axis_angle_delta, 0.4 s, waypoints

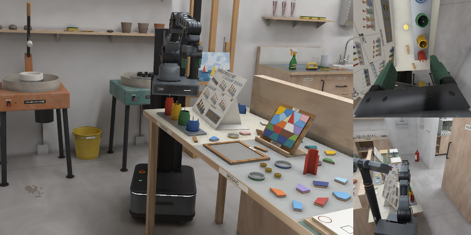R 608 111 1158, 1 1 -100, 49 -87 0, 72. Base. Camera 2606 -2 1426, -96 3 -27, 1 100 5

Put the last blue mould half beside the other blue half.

position: -3.2 10.4 0.8; rotation: 0.00 0.01 1.00 28.0
base: 0.0 0.0 0.0
